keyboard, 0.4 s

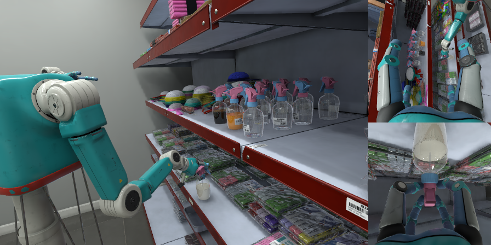R 37 453 949, 61 56 56, -19 -59 79, 28, tips 0 -24 121, 27 0 122, 0 17 122, -20 0 123. L -459 5 988, 85 36 -38, -51 42 -75, 126, tips 0 73 123, 73 0 123, 0 -73 123, -73 0 123. Camera 599, -2 22 98, 99 11 0

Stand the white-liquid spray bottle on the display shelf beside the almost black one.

R> a13 r41 s5 x15 thumb 0 1 0 index -1 0 0 ring 1 0 0
